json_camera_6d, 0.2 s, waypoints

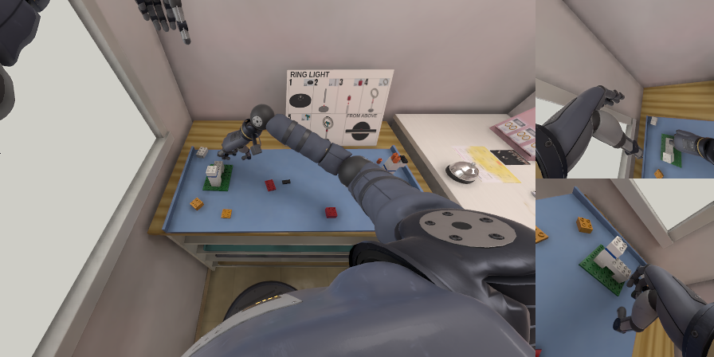R -121 -72 690, -1 49 87, -100 1 -2, 27, tips 16 18 106, 16 76 108, 6 44 74, -10 40 66, -22 39 59. L -198 -324 390, 0 60 80, 56 67 -50, 96, tips 15 12 123, 21 -106 124, 4 -106 125, -13 -107 122, -28 -104 102. Head -24 53. Camera 1429, 0 -60 -80
{"right": {"position": [-0.121, -0.072, 0.690], "rotation": [0.020, 0.874, -0.485, -1.000, 0.013, -0.017], "gripper": 0.027, "thumb": [0.016, 0.018, 0.106], "index": [0.016, 0.076, 0.108], "middle": [0.006, 0.044, 0.074], "ring": [-0.010, 0.040, 0.066], "little": [-0.022, 0.039, 0.059]}, "left": {"position": [-0.198, -0.324, 0.390], "rotation": [0.831, -0.446, 0.332, 0.556, 0.666, -0.496], "gripper": 0.096, "thumb": [0.015, 0.012, 0.123], "index": [0.021, -0.106, 0.124], "middle": [0.004, -0.106, 0.125], "ring": [-0.013, -0.107, 0.122], "little": [-0.028, -0.104, 0.102]}, "head": [-0.411, 0.928]}

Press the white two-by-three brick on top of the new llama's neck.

{"right": {"position": [-0.079, -0.040, 0.676], "rotation": [0.133, 0.836, -0.533, -0.991, 0.106, -0.082], "gripper": 0.027, "thumb": [0.016, 0.018, 0.107], "index": [0.016, 0.076, 0.107], "middle": [0.006, 0.044, 0.074], "ring": [-0.010, 0.040, 0.066], "little": [-0.021, 0.039, 0.059]}, "left": {"position": [-0.198, -0.324, 0.390], "rotation": [0.831, -0.446, 0.333, 0.557, 0.667, -0.496], "gripper": 0.096, "thumb": [0.015, 0.012, 0.123], "index": [0.021, -0.106, 0.124], "middle": [0.004, -0.106, 0.125], "ring": [-0.013, -0.107, 0.122], "little": [-0.028, -0.104, 0.102]}, "head": [-0.411, 0.928]}
